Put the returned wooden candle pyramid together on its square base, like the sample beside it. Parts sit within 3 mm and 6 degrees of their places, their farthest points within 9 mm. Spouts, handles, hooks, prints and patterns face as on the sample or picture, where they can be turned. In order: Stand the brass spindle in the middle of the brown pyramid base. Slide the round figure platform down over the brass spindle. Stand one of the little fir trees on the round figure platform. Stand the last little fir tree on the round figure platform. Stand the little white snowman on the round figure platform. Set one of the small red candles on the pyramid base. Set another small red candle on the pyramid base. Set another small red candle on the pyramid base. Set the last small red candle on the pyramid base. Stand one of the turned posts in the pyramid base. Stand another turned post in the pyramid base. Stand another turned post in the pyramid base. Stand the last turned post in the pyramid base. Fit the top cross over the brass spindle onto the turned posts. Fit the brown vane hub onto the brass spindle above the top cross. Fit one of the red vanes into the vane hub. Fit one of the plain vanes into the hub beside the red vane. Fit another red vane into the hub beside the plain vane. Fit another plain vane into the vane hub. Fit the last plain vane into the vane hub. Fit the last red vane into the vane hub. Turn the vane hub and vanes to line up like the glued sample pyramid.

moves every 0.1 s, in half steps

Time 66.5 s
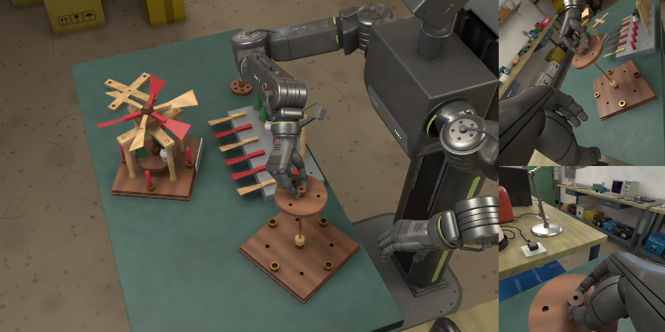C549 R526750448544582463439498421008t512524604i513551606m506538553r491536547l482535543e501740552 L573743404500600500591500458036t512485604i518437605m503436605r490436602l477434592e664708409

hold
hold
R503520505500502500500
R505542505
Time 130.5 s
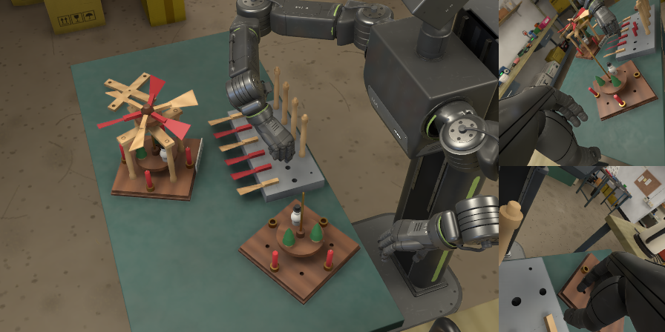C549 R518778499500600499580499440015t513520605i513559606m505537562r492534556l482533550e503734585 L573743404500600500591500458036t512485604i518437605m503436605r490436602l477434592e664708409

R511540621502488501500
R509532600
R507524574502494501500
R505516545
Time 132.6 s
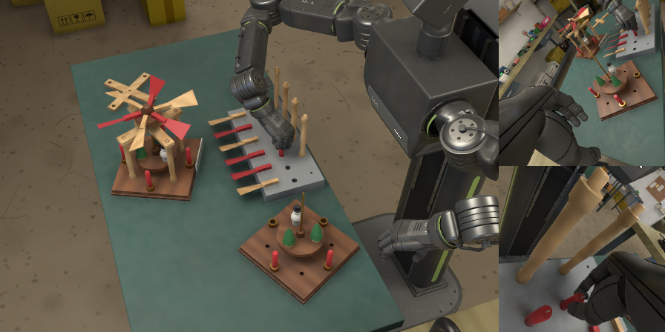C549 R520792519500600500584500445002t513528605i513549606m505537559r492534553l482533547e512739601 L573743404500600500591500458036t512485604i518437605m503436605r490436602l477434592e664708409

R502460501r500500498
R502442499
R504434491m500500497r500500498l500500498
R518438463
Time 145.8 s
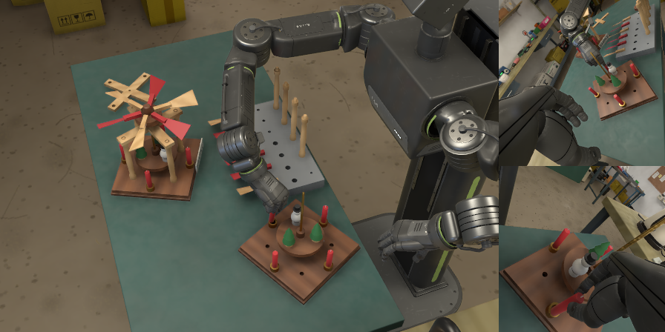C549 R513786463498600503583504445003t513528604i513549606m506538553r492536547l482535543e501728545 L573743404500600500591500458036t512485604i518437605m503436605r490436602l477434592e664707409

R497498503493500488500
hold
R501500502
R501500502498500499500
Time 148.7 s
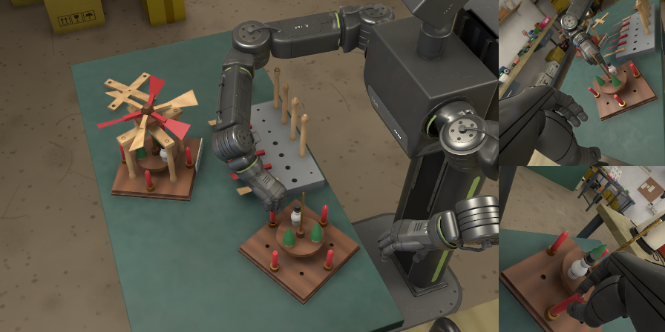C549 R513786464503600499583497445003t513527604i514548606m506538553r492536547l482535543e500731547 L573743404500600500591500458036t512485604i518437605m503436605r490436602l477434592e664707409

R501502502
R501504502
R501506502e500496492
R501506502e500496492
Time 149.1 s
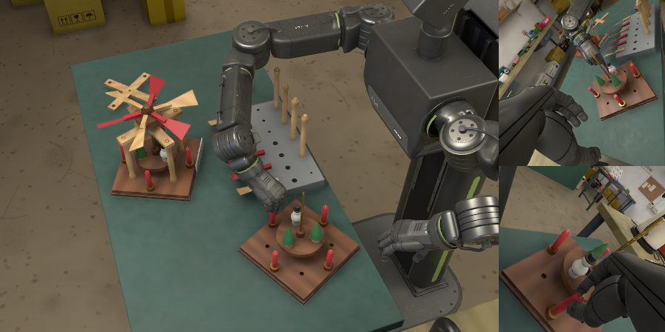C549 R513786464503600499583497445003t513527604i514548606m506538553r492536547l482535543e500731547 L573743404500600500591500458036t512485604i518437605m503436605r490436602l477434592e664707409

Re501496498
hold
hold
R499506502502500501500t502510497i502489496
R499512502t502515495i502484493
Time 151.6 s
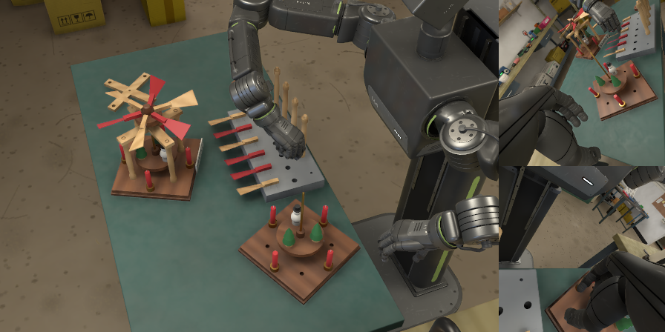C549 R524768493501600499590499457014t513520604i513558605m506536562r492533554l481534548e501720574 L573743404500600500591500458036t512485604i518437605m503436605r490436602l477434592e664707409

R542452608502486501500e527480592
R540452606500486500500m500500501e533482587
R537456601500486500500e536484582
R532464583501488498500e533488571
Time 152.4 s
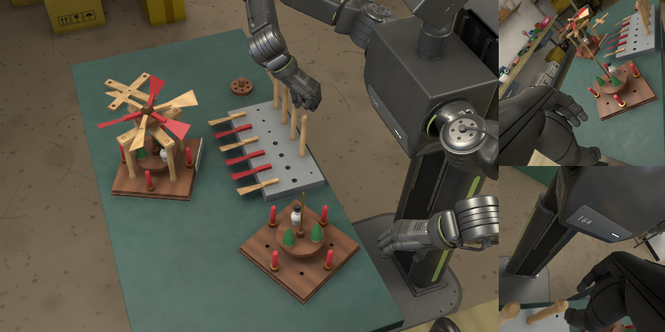C549 R533757519500600500595500468014t513520604i513558605m506536563r492533555l482533550e510715597 L573743404500600500591500458036t512485604i518437605m503436605r490436602l477434592e664707409

hold
hold
R504516501
R504532501t500502500i500498500
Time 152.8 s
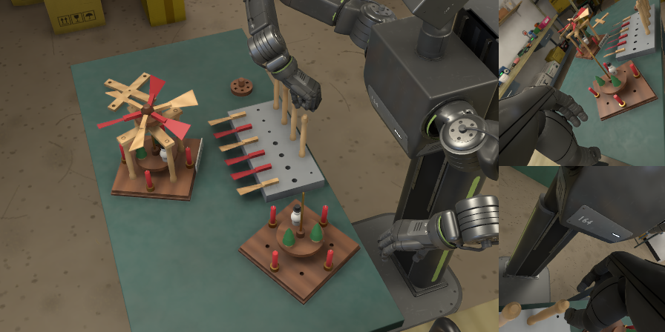C549 R533758519500600500595500468014t513520604i513558605m506536563r492533555l482533550e510715597 L573743404500600500591500458036t512485604i518437605m503436605r490436602l477434592e664707409

R504542501t500504500i500496500
R502538501
R502524501t500504500i500496500
R502512501t500503500i500496500
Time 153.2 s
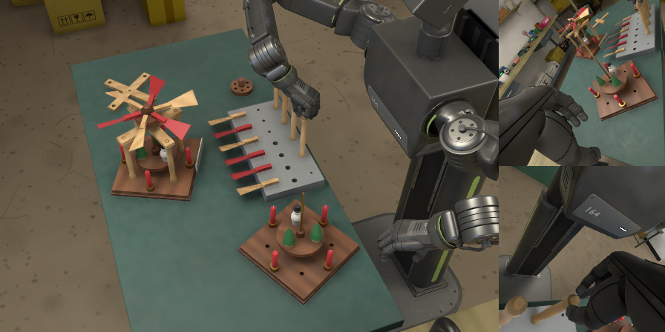C549 R533764519500600500595500468008t513525604i513554605m506536563r492533555l482533550e509718597 L573743404500600500591500458036t512485604i518437605m503436605r490436602l477434592e664707409

Rt500503500i500496500
R501500502t499503500i500495500
Rt499503500i500495500
Rt500504500i501495500
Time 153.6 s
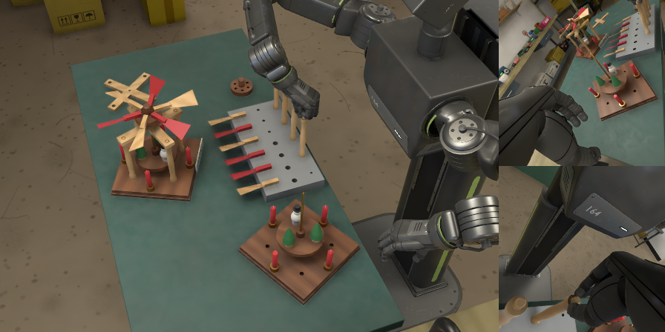C549 R534764519500600500595500468003t512527604i513549606m506536563r492533555l482533550e509718597 L573743404500600500591500458036t512485604i518437605m503436605r490436602l477434592e664707409

Rt500504500i500500499
R501496502t500501500i500497499
R501480502t501505498i501493498m500500498r500500499l500500499
R502460501t501506498i502491498m500500497r500500497l500500498
R507442489500502500500t501507498e500468492
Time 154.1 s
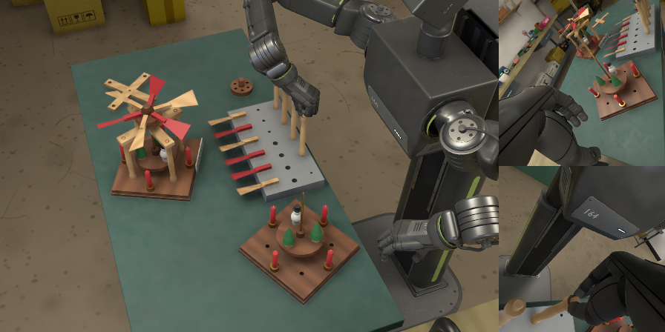C549 R533762519500600500595500468000t513529604i513547605m506536562r492533555l482533549e509717597 L573743404500600500591500458036t512485604i518437605m503436605r490436602l477434592e664707409

R514430477500504500500t501508498i501493498m500500497l501500498
R524418457500508500500m500500497r500500498l501500498
R530408440500512500500r500500498
R535404429500516500500m500500497r500500498l500500498e490436435
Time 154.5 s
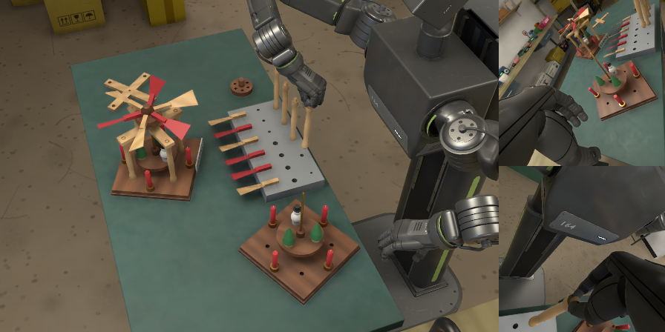C549 R536750514500600500594500465000t513529604i514547606m506537558r492533552l483533547e508709591 L573743404500600500591500458036t512485604i518437605m503436605r490436602l477434592e664707409

R537404423498516499500e496432429
R535412416498516499500m500500498r500501498l500500498e500432421
R531422407498516499500e501440411
R522440394498518499500m500501498l500501499e501450401
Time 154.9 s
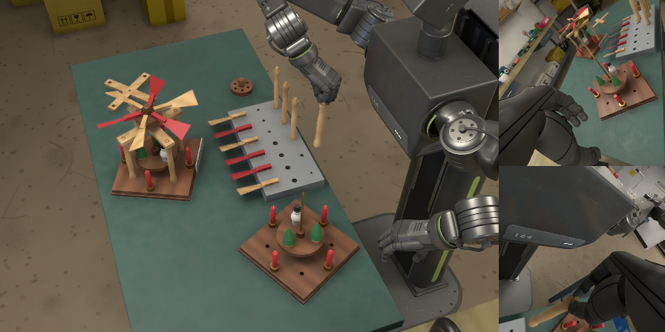C549 R542732498500600500590500456000t513529604i514547606m506537555r492534550l482533545e508698577 L573743404500600500591500458036t512485604i518437605m503436605r490436602l477434592e664707409

R514456386498518499500e505458396
R506474377498516499500r499501499e508468392
R500488376498516499500e511478389
R496496375498516499500e513486390
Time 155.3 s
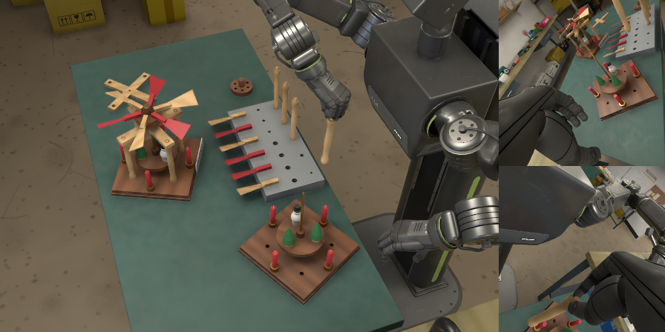C549 R544726476500600501585500447000t513529604i514547606m506538554r491535549l482534544e509691558 L573743404500600500591500458036t512485604i518437605m503436605r490436602l477434592e664707409

R494500374498516499500e517494389
R491506376498516501500e523500390
R487518377498518501500
R479536385498518501500e516536401
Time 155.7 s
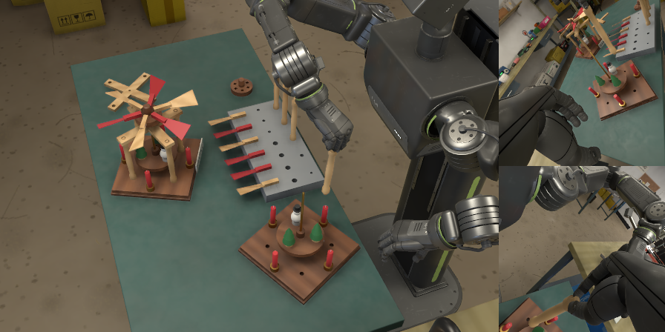C549 R542727454501600501580500439000t513529604i514547606m506538554r491535549l482534544e513691539 L573743404500600500591500458036t512485604i518437605m503436605r490436602l477434592e664707409

R472556395498518501500e509552411
R463578414498518501500e499572427
R457594429498518501500
R453604444498516501500
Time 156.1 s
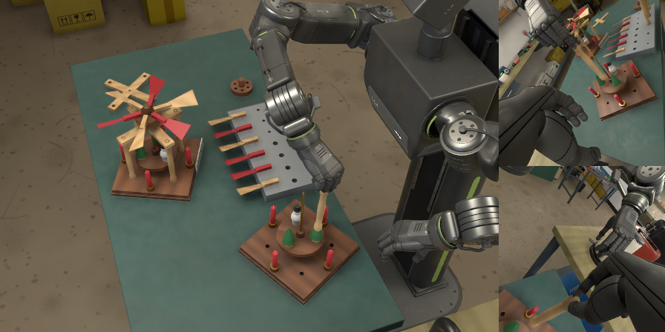C549 R537739437501600501573500431000t513529604i514547606m506538554r491535549l482534544e513701525 L573743404500600500591500458036t512485604i518437605m503436605r490436602l477434592e664707409

R454606455498516501500e491582463
R463596467498512501500
R473584478498510501500
R484568490
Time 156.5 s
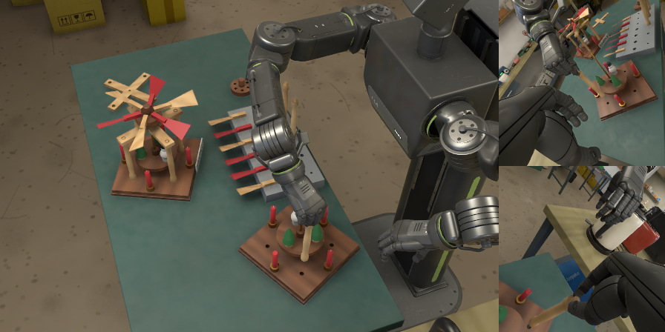C549 R530755430501600500567499426000t513529604i514547606m506538554r491535549l482534544e512713520 L573743404500600500591500458036t512485604i518437605m503436605r490436602l477434592e664707409

R493554496
R498532501
hold
hold
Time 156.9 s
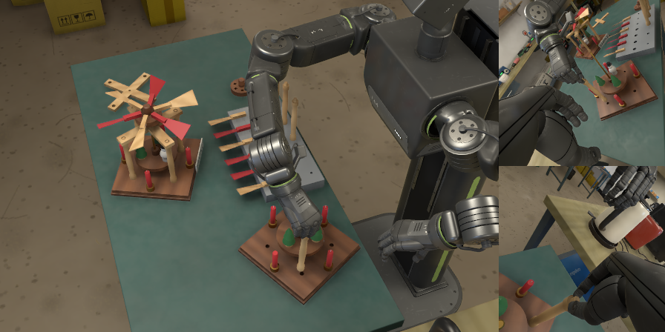C549 R529762429501600499566499425000t513529604i514547606m506538554r491535549l482534544e512718520 L573743404500600500591500458036t512485604i518437605m503436605r490436602l477434592e664707409

R501500502
hold
hold
R501504502499500498500
R501508502497500497500
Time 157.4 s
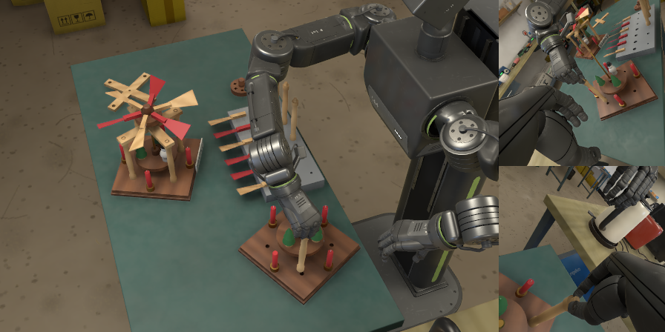C549 R529763429501600499566498425000t513529604i514547606m506538554r491535549l482534544e512718520 L573743404500600500591500458036t512485604i518437605m503436605r490436602l477434592e664707409

R501508502497500497500
hold
hold
hold
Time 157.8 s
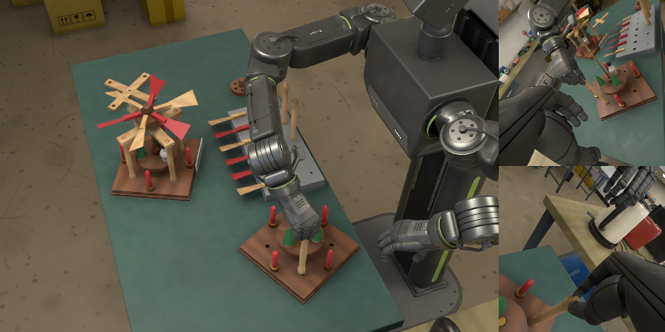C549 R529764429502600498566497425000t513529604i514547606m506538554r491535549l482534544e511719520 L573743404500600500591500458036t512485604i518437605m503436605r490436602l477434592e664707409

R501496502498500499500
hold
hold
hold
R503502503
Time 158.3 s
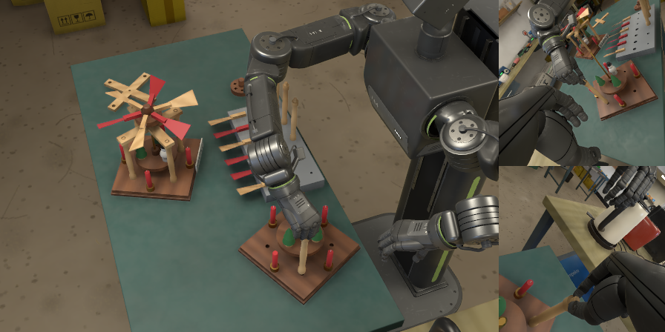C549 R529764429502600497566496425000t513529604i514547606m506538554r491535549l482534544e511720520 L573743404500600500591500458036t512485604i518437605m503436605r490436602l477434592e664707409

R503506503501500498500
R501508502
R501508502
hold
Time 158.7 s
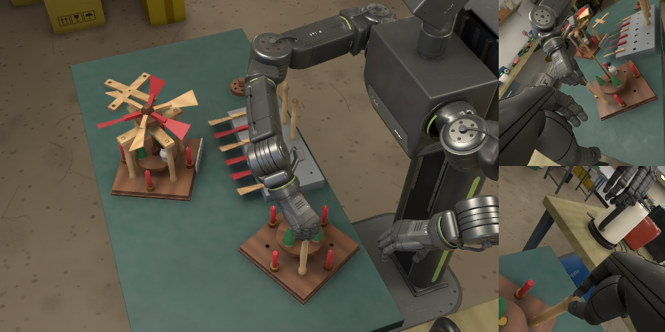C549 R529765429503600497566496425000t513529604i514547606m506538554r491535549l482534544e511720520 L573743404500600500591500458036t512485604i518437605m503436605r490436602l477434592e664707409

hold
hold
R499510504t502507498i501492497r500501499
R499516504t502508498i501491497l500501499
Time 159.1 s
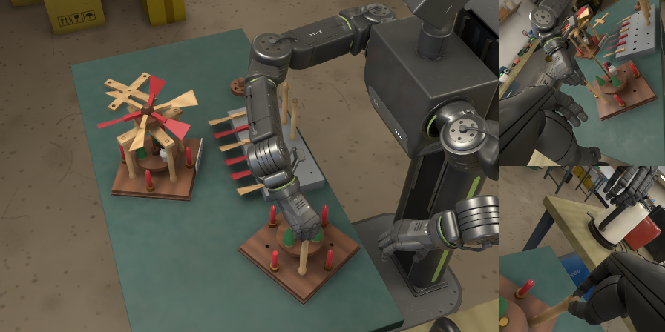C549 R529765429503600497566496425000t513530604i513547605m506538554r491535548l482534544e511721520 L573743404500600500591500458036t512485604i518437605m503436605r490436602l477434592e664707409

R501522504
R501526502m500500499e499530498
R501530502e499532498
R499532502e499530498
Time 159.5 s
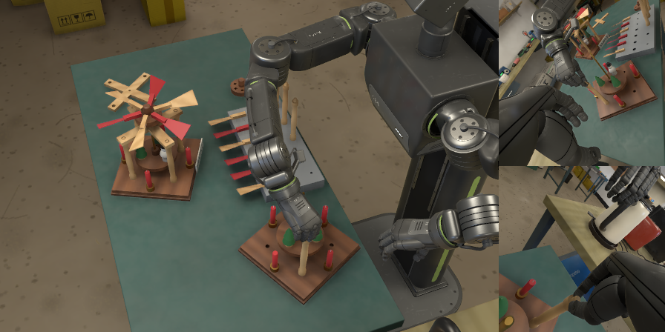C549 R529766429503600497566495425000t513530604i513547606m506538553r491536548l482535543e511723520 L573743405500600500591500458036t512485604i518437605m503436605r490436602l477434592e664707409

R499532502e500518500 Le500506500
R499526502501500498500e499510502
Re499508502
R498524501
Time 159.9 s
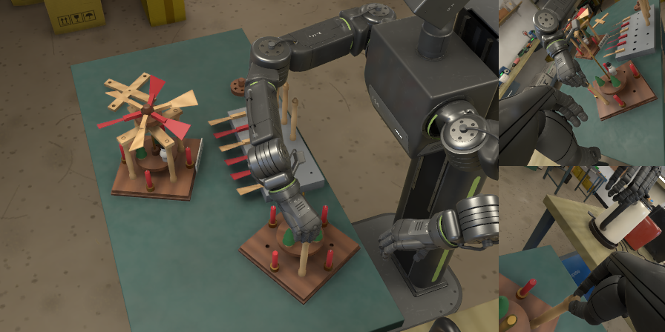C549 R530767429504600497566495425000t512530604i513547606m506538553r491536548l482535543e511724520 L573743405500600500591500458036t512485604i518437605m503436605r490436602l477434592e664707409

hold
hold
R499512502
R499502502t500505498i501493497r500500499
R499498502t500502499i500497499
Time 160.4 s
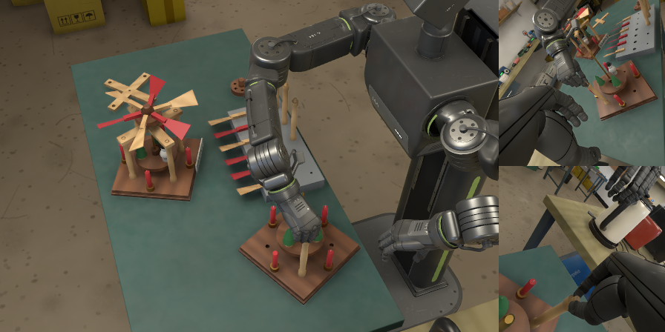C549 R529767429504600497566495425000t513530604i513547606m506538553r491536548l482535543e511723520 L573743404500600500591500458036t512485604i518437605m503436605r490436602l477434592e664707409

R499498504t500499500i500501500r500500501
Ri500502500r500500501
R503494505t500499500i500502500
R501476504t500498500i499502500
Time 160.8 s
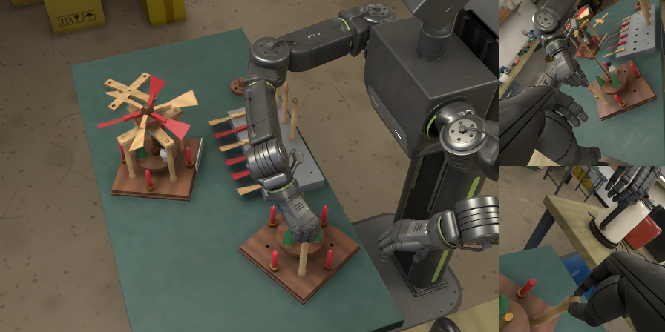C549 R529767429504600497566495425002t512529604i513549606m506538553r491536548l482535543e510723520 L573743404500600500591500458036t512485604i518437605m503436605r490436602l477434592e664707409

R497458510t500497500i499502500
R484452537499504502500t500492500i499509500m500499503r500499502l500499502
R469460570499508502500t500494500r500499504l501498503
R455472600500512500500m500499507l501498505e457476598
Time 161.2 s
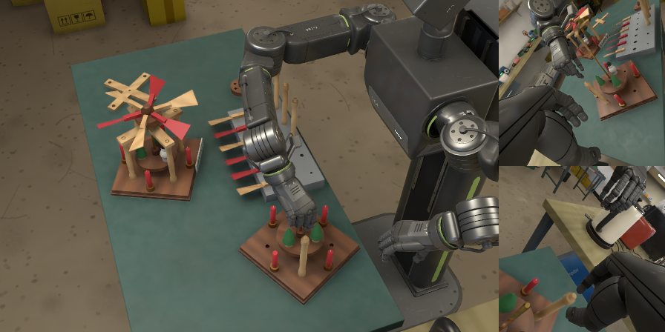C549 R526759436503600497564496423012t512522604i512557606m506537556r492535551l482533546e508720526 L573743404500600500591500458036t512485604i518437605m503436605r490436602l477434592e664707409

R448482617500512500500r500500503e459480615
R449488623502514501500r500500503l500500503e466484621
R452492626502514501500i500499500r500500502e474492623
R460494628502514501500m499500502e483494628
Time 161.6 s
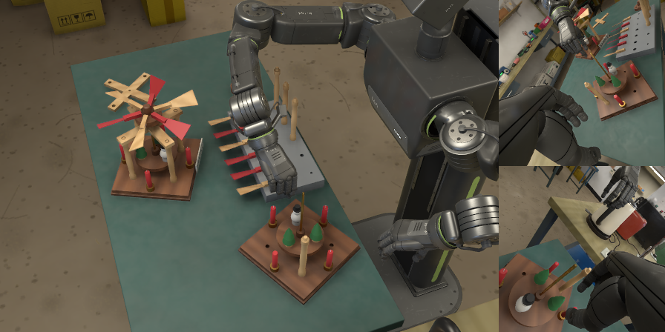C549 R517757457502600497557496418014t512521604i512558606m506536560r492535554l482533549e501717547 L573743404500600500591500458036t512485604i518437605m503436605r490436602l477434592e664707409

R466496630502514501500r500500501l500500501e492496630
R475496634502514501500e503498631
R481498636502514499500r500499501e513500632
R485498637502514499500e523502632
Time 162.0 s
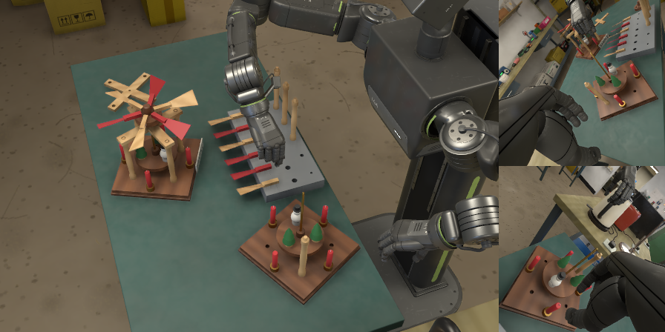C549 R512757477502600497551496414013t512521604i512558606m505536562r492534555l482533550e501716571 L573743404500600500591500458036t512485604i518437605m503436605r490436602l477434592e664708409

R487500635504514499500
R489500636504512501500
R491500636502512501500
R491500636502514501500
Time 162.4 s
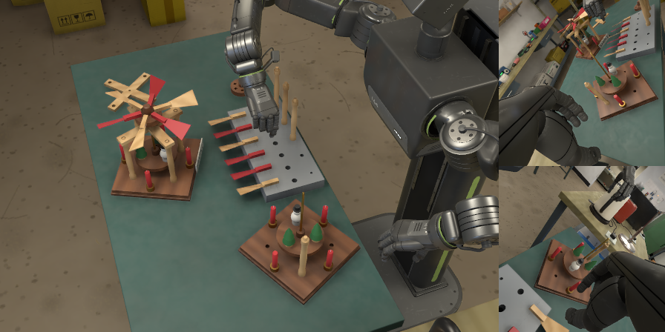C549 R510757503501600497543497410013t512521604i512558606m505536562r492534555l482533550e508718594 L573743404500600500591500458036t512485604i518437605m503436605r490436602l477434592e664707409

R491500636502514499500e573516616
R489500636504514499500e580516610
R489500634502514501500e589518602
R493500635502514501500
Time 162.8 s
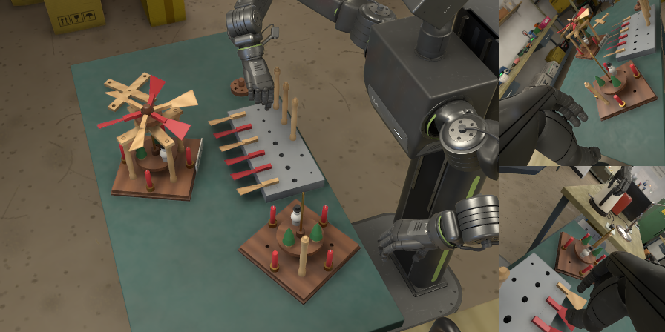C549 R508757523501600498536498407013t512521604i512558606m505536562r492534555l482533550e521721614 L573743404500600500591500458036t512485604i518437605m503436605r490436602l477434592e664707409

R498500634502514501500
R510500635504514499500
R523500632504514499500
R537500626504512499500
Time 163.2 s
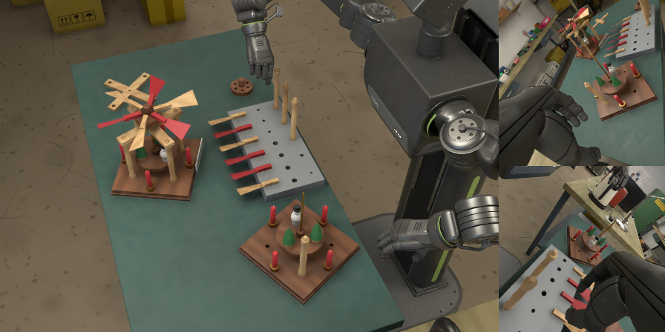C549 R510757549500600499526499404013t512521604i512558606m505536562r492534555l482533550e540726628 L573743404500600500591500458036t512485604i518437605m503436605r490436602l477434592e664707409

R545500618502512501500
R545500595502510501500
R537500570502508501500
R520500541
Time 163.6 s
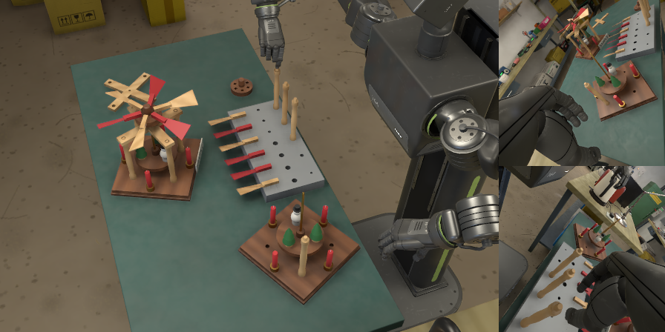C549 R517757564499600499520499402013t512521604i512558606m505536562r492534555l482533550e560730635 L573743405500600500591500458036t512485604i518437605m503436605r490436602l477434592e664707409

hold
hold
hold
hold
R502498501
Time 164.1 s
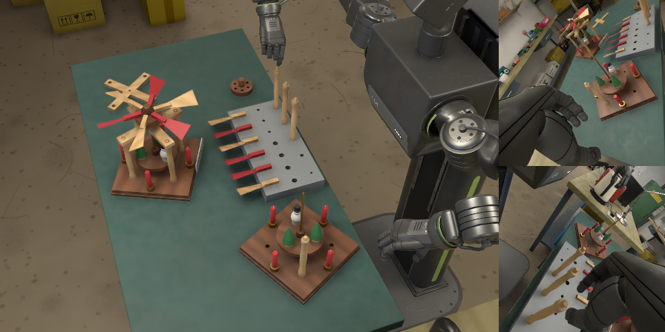C549 R517757566500600500520500402013t512521604i512558606m505536562r492534555l482533550e562731636 L573743405500600500591500458036t512485604i518437605m503436605r490436602l477434592e664707409

hold
R502508501
R502524499501500498500e507494504
R502536499t501504501i501493500e507486504
R502538499e509484504
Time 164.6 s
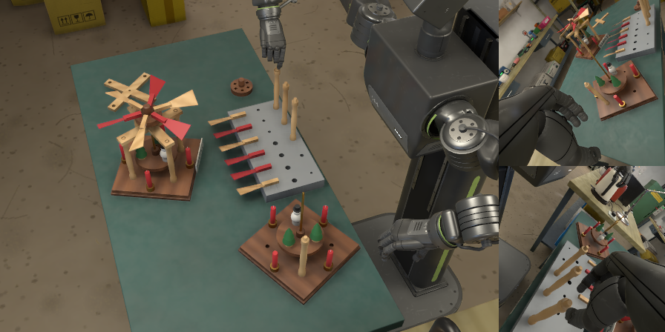C549 R517760565501600500520500402012t512522604i513557606m505536562r492534555l482533550e563730636 L573743405500600500591500458036t512485604i518437605m503436605r490436602l477434592e664707409

R502530501t500504500i500493499e510486503
R502518501t500506500i500493500e506492502
Rt500506500e504496499
Rt500505500i501494500
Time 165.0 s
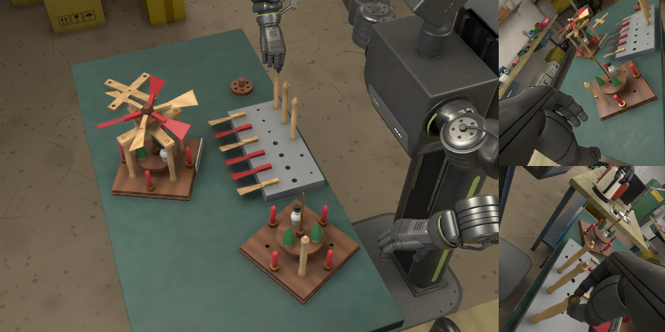C549 R517764565501600500520500402002t513528605i513548606m505536562r492534555l482533550e564728636 L573743405500600500591500458036t512485604i518437605m503436605r490436602l477434592e664707409

Rt500506500i501493499
R500500500t500505498i501493498
Rt501509496i502490496m500500498r500500498l501500498
Rm501500497
